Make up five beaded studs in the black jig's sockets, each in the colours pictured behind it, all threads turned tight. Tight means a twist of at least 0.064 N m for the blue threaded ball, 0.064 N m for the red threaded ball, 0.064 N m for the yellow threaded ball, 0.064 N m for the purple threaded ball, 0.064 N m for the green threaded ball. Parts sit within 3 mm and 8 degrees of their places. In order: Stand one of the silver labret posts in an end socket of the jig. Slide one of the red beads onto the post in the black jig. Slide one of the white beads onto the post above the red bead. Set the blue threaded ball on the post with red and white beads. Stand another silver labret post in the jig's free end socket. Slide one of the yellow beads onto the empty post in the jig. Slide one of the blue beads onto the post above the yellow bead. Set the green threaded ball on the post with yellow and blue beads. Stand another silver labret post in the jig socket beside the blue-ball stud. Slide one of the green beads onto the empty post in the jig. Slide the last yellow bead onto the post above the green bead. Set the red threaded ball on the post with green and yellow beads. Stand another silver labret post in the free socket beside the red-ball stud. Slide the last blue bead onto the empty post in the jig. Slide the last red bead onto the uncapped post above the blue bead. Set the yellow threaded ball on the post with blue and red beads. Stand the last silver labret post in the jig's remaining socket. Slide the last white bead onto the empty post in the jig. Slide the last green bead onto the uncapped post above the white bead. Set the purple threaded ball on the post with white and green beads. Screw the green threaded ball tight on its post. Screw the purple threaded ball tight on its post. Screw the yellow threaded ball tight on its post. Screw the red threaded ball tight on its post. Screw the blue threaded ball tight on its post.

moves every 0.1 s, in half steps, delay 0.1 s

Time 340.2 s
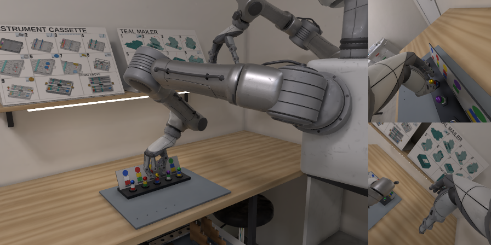C513 R537516545500600500427500568104t509490633i525612635m507613635r489613631e626489573 L471613511501600501578499562019t516467634i526432635m507432636r489456571e476516451

L504498499498464501500
L513506498496476498500e544468549
L503500498497476500500e589416585
L494488502501472504500e577434568
L494488502502472503500e544478538
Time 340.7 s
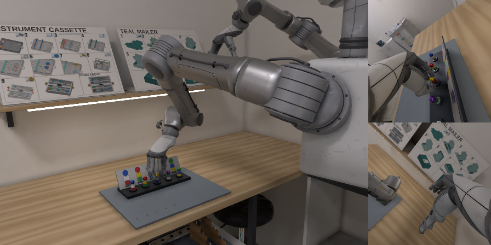C513 R536516545500600500427500568104t509490633i525612635m507613635r489613631e626489573 L472614511501600499554501584019t516467634i526432635m507432636r489456571e487508464

L497498495500474500500e530498525
L497498495500476500500e531500527
L499498498500484500500
hold
hold
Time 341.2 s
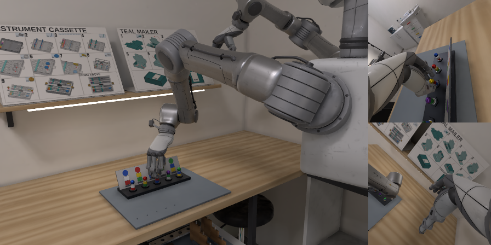C513 R537516545500600500427500568104t509490633i525612635m507613635r489613631e626489573 L471613511500600500536500593019t516467634i526432635m507432636r489456571e496504471

hold
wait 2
L501498494
L500498493
hold
hold
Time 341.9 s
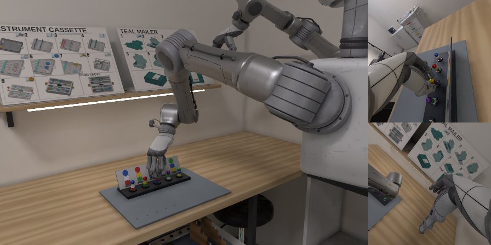C513 R537516546500600500427500568104t509490633i525612635m507613635r489613631e626489573 L472613511500600499537500593019t516467634i526432635m507432636r489456571e496503471

hold
L498498497500502500500t500498501i500502501m500504500
L498498497500504500500t501496501i500504501m500505500
L500498497500506500500t501496500i500505500m500506500
L500498497501506502500t501496500m500502500
L500500497503504500500t501494498i499504499m500503499r500500499
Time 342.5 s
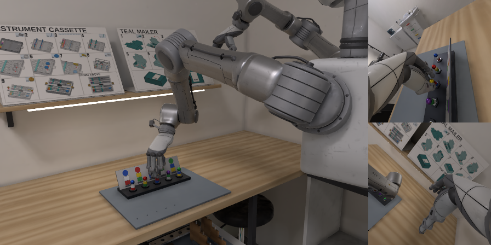C513 R537516546500600500427500568104t509490633i525612635m507613635r489613631e626489573 L471613511500600499539501592012t516464635i526435636m507436636r489456571e496503471

L500500497502504499500t501490497i499505499m500504498r500500497
L499498496500504500500t500495498i499502499m500503498
L499498496500512500500t500495499i500502499m500504498r500500497
L500500497500550500500t500495498r500500497e506480498
L500500497500588500500t500494498r500500497
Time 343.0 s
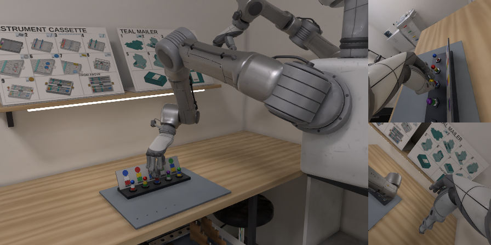C513 R537516546500600500427500568104t509490633i525612635m507613635r489613631e626489573 L471613511500600500545500589008t517461634i525438635m507437635r489456568e496502471

L501498494500608500500t500494498i499502499r500500497e463472455
L503500493500614500500t500493498i499503499r500499497e415504413
L504502495502614499500t500492498m500505498r500499497e388540386
L502502496503614498500t500491498r500499497e386560365
L500498497503614498500t500492498r500499498e402560361
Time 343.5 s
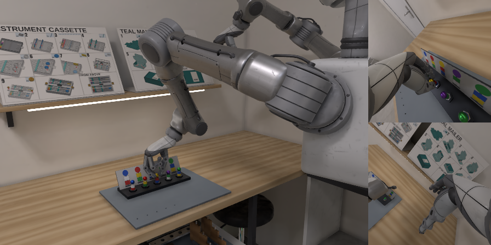C513 R537516545500600500427500568104t509490633i525612635m507613635r489613631e626489573 L472613511500600498598501518007t517461634i525438635m507437635r489455563e483499455

L501498494503612498500t500492497r500499498
L502500496503612498500t500492497r500499499e447534383
L502500496503614498500t500492497r500499499
L499498496504614499500t500492498
L497498495503614498500t500492498
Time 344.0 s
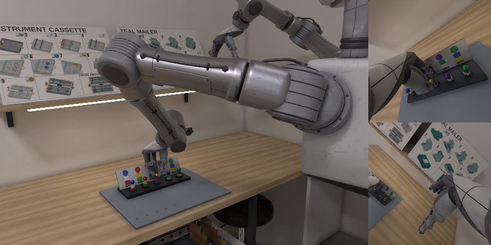C513 R537516545500600500427500568104t509490633i525612635m507613635r489613631e626489573 L472613510500600499566499424007t517461634i525438635m507438635r489454561e465508424

L498500497502614499500t500492498
L499498498502614499500t500492498
L499498498502614499500t500492498e510496542
L499498498500614497500t499492497e509522558
L499498498499614498500t499492497e505552555
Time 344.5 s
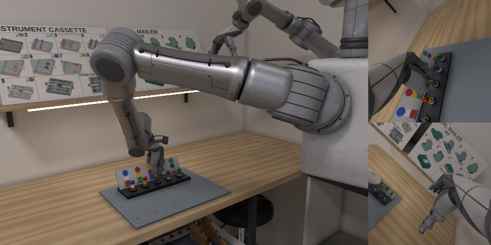C513 R537516545500600500427500568104t509490633i525612635m507613635r489613631e626489573 L472613510499600500468500405007t517461634i525438635m507438635r489454560e465506421

L499498498499614498500t499492497e505576560
L498500497499614498500t499492498
L499498498499604498500t499492498e524570583
L502498499497566500500t499492498
L502498499497526500500t499492497
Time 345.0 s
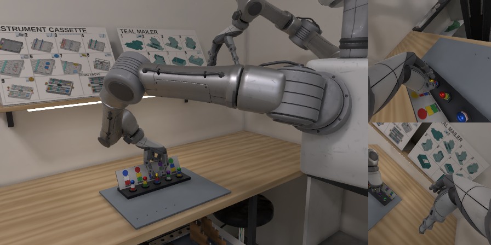C513 R536516545500600500427500568104t509490633i525612635m507613635r489613631e626489573 L471613510500600501402500478007t517461634i525438635m507438635r489454560e468520437

Lt499492497
L500498497t499492497
L500498497500498500500t499494498m500504498
L502498499500496500500t500498500i500501500m500501500
L502498499500490500500t500501500i500499500m500499500
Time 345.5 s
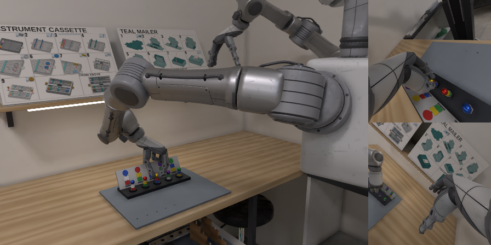C513 R537516545500600500427500568104t509490633i525612635m507613635r489613631e626489573 L471613510500600500401500489007t517461634i525438635m507438635r489454560e469522440

L502498499500478500500
L503498498501464502500t500501500i500499500m500499500
L502498496501434502500t500501500i500498500m500499500
L502498496500406500500t500503500i500496500m500497500
L502498496500394500500t499504500i500496500m500496500
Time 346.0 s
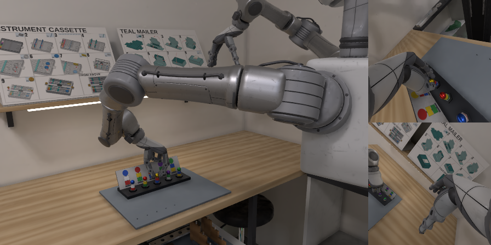C513 R537516545500600500427500568104t509490633i525612635m507613635r489613631e626489573 L471613510500600500408499460011t516463634i526437635m507436635r489454560e466519432

L503498498503390500500t500502500i500498500m500497500
L504496499503390500500t500502500i500499500m500498500r500502505
L504496499503390500500i500499500r500503507
L504496502501390502500r500503507
L502496503501388502500r500501506e524450549
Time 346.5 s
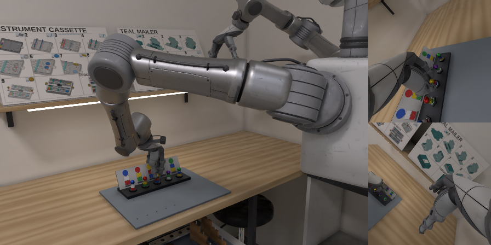C513 R536516545500600500427500568104t509490633i525612635m507613635r489613631e626489573 L471613510501600500484500401018t516466634i526433635m507432635r489456564e464508419

L501496502501388502500r500500504e517482545
L500500497500390503500e502524530
L501502494497390502500e495554531
L503502493496390501500r500500501
L504500495497390502500
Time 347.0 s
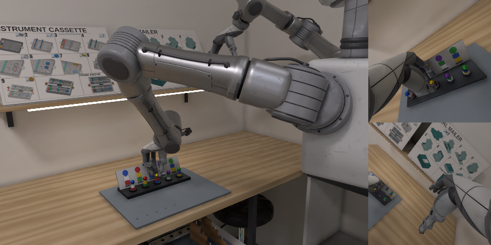C513 R537516545500600500427500568104t509490633i525612635m507613635r489613631e626489573 L471613510502600501582499442019t516467634i526432635m507432635r489457571e467509430

L506500501498390504500e533520592
L504500502497390502500
L504498502497390502500e539526583
L503498500498390501500
L502498499498394501500e534532562
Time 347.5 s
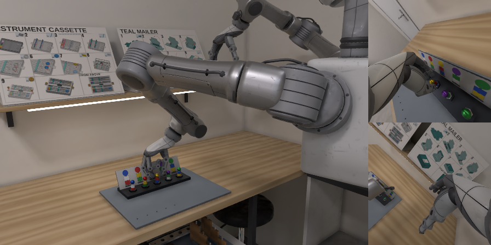C513 R537516546500600500427500568104t509490633i525612635m507613635r489613631e626489573 L471613511501600501596499529019t516467634i526432635m507432635r489457571e473513447

L503500498497422500500
L503498498497454500500e521510534
L509504499496470498500e549462556
L504500499500472500500e590412586
L496490501502470503500e578432570
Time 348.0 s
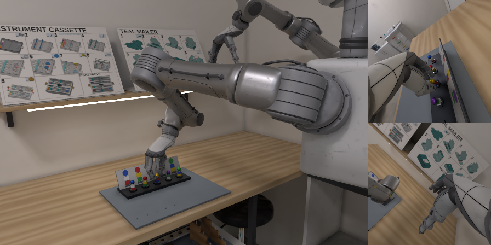C513 R536516545500600500427500568104t509490633i525612635m507613635r489613631e626489573 L472615510502600499559500581019t516467634i526432635m507432635r489457571e487508464

L496488501500470503500e549478542
L498498497498472501500e536502534
L498498497500478500500e530502528
L499498498500488500500
L500498497500496500500
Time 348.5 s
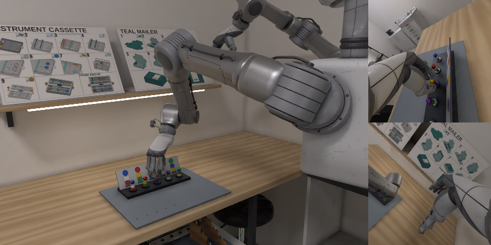C513 R537516546500600500427500568104t509490633i525612635m507613635r489613631e626489573 L471613511500600500538500592019t516467634i526432635m507432635r489457571e496503471

hold
hold
L500496497500502500500t500498500i500501500m500503500
L500496497500504500500t501496500i500503500m500505500
L500498497500506500500m500505500
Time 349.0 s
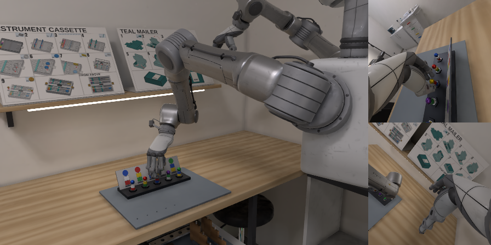C513 R537516546500600500427500568104t509490633i525612635m507613635r489613631e626489573 L471613511500600500537500593018t516466634i526432635m507432635r489457571e496503471

L500498497500506500500t501496501i500503501m500505500
L500498497500504500500i500504501
L499500496500504500500t501497500i500504500m500501500
L501500494500504500500t500497498i500501499m500502499
L500500497500512500500t500496498r500500497
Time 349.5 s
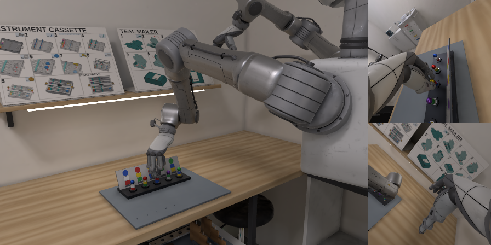C513 R537516546500600500427500568104t509490633i525612635m507613635r489613631e626489573 L471613511500600499542501591009t516462635i526438636m507437636r489457571e496502471

L500500497500544500500t500496498m500503498e506482498
L500498497502580499500t500497499r500500497
L501498494502598499500t500497499r500500497e465474456
L503500493502602499500t500495499i499501499r500500497e419510423
L502502496502602499500i499502499r500500497e395538395
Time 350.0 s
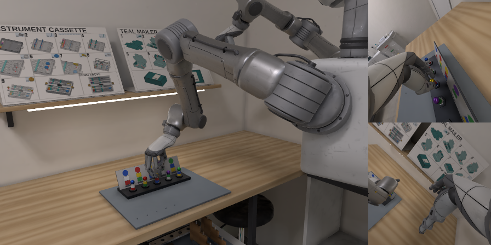C513 R537516546500600500427500568104t509490633i525612635m507613635r489613631e626489573 L471613511500600499580500560008t517461634i526436635m507438635r489457568e494496467

L500502497502602499500t500494499i499504499m500502500r500499497e392560380
L500500497504602499500t500494498r500499497e407560377
L500498497504602499500t500493498i499505499m500503500r500499497
L500500497503602498500t500492498m499503499
L500500497502604499500t500493498i499505499r500499498e457528396
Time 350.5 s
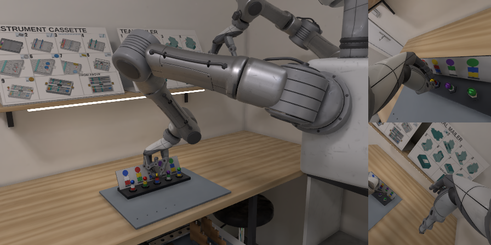C513 R536516545500600500427500568104t509490633i525612635m507613635r489613631e626489573 L472613511500600499592500462006t517460634i525436635m507440635r489455562e469506434

L499500496502604499500t500494498m500502499
L497500495503602498500t499494498r500498499
L498500497503602498500t499496499i500504499m500501500r500499500e490500454
L499502496503602498500t499495499m500501500r500500502
L499500498502602499500t499495499i500503499
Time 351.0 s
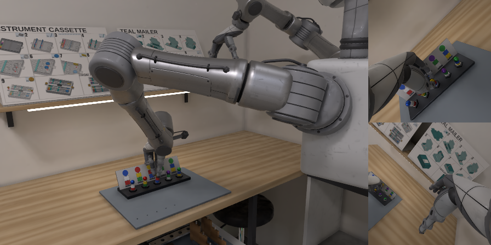C513 R536516545500600500427500568104t509490633i525612635m507613635r489613631e626489573 L472613510499600499523500403005t517460634i525437635m507440635r489454561e464507418

L499500498500602497500t499495498r500501502
L497500500500602497500t499495498e509508548
L497500500500602497500t499495498e506534554
L499500498499602498500t499495499e502562552
L500502497499596498500t498495499i499505498e504572551
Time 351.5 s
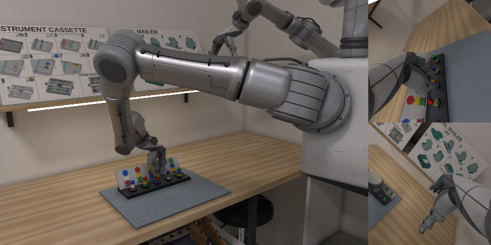C513 R537516545500600500427500568104t509490633i525612635m507613635r489613631e626489573 L471613510500600500443500418004t517459633i526437635m506441634r489455563e465508425

L498502497499560498500t498496499
Lt498496499m500498501
L500502497498504501500t498496498i499506498
Lt498496498
Lt498496499
